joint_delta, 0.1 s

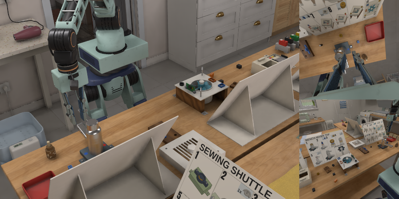R joints 38 41 -6 70 5 70 -44, 474 -398 211, -1 1 -100, 0 -100 -1, 26. Torso joints 418. Base. Camera 1465 -778 921, -70 48 -54, 59 81 -5

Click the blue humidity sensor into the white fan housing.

R531563500409503523476500
